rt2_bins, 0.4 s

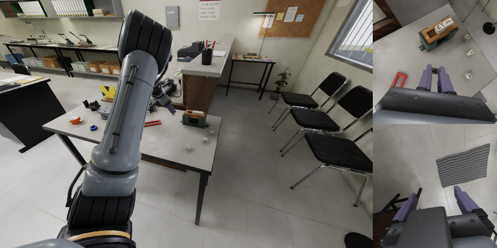R 462 46 707, 0 2 -100, -59 -81 -1, 94. L 245 725 1002, 46 13 -88, 29 -96 0, 19. Base. Head 77 37. Camera 179 85 1393, 18 78 -61, 97 -22 0

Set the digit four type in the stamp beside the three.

0 128 128 128 128 128 128 0 187 156 128 128 129 26 255 128 128 128 128 128
